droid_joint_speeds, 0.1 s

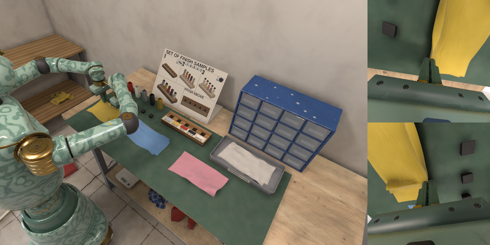R joints 97 22 -86 85 -130 113 117, 542 -89 35, -1 1 -100, 100 -2 -1, 2. L joints 98 20 -88 84 -129 111 117, 541 74 35, 0 0 -100, -100 1 0, 2. Torso joints 273. Base. Camera 17 -861 884, 57 39 -72, 60 -80 5

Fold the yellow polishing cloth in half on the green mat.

[-0.02, -0.05, -0.01, -0.10, 0.00, -0.03, -0.04, 0.95, -0.04, 0.00, -0.01, -0.05, -0.01, -0.05, -0.03, 0.97, 0.000, 0.000, 0.000, 0.00]
